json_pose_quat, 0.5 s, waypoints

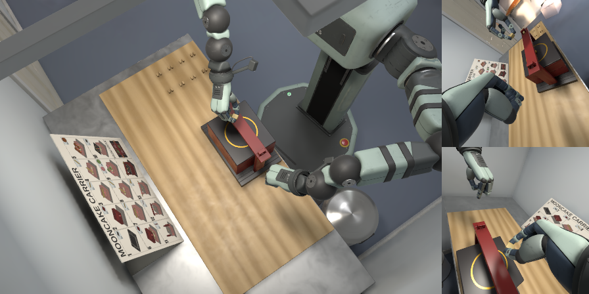R 476 -26 262, -16 40 -90, 93 36 0, 4, tips 13 27 104, 14 50 106, 6 37 57, -8 35 50. L 518 187 240, 1 1 -100, -29 96 0, 0, tips 18 -37 68, 14 -40 105, 6 -37 62, -9 -34 56. Base. Camera 806 310 1351, -21 -26 -94, -72 69 -3
{"right": {"position": [0.476, -0.026, 0.262], "rotation": [0.185, -0.550, -0.805, -0.124], "gripper": 0.004, "thumb": [0.013, 0.027, 0.104], "index": [0.014, 0.050, 0.106], "middle": [0.006, 0.037, 0.057], "ring": [-0.008, 0.035, 0.050]}, "left": {"position": [0.518, 0.187, 0.240], "rotation": [0.005, -0.147, 0.989, 0.002], "gripper": 0.000, "thumb": [0.018, -0.037, 0.068], "index": [0.014, -0.040, 0.105], "middle": [0.006, -0.037, 0.062], "ring": [-0.009, -0.034, 0.056]}, "base": [0.000, 0.000, 0.000]}

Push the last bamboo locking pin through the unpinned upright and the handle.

{"right": {"position": [0.483, 0.095, 0.251], "rotation": [0.158, -0.691, -0.688, -0.157], "gripper": 0.000, "thumb": [0.014, 0.033, 0.103], "index": [0.014, 0.044, 0.104], "ring": [-0.008, 0.034, 0.050]}, "left": {"position": [0.518, 0.188, 0.240], "index": [0.014, -0.041, 0.105], "ring": [-0.009, -0.033, 0.056]}, "base": [0.000, 0.000, 0.001]}
